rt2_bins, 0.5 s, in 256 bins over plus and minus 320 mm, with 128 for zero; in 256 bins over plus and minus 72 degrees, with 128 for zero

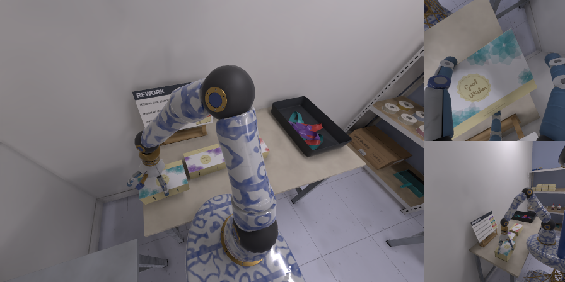R 367 279 134, -1 18 -98, 85 51 8, 142, tips 0 -80 148, 82 48 138, -63 43 147. Base. Camera 13 129 774, 60 -18 -78, -29 -96 0

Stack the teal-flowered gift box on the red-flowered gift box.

0 133 121 143 127 128 128 10 128 128 128 128 128 128 128 128 128 128 128 128
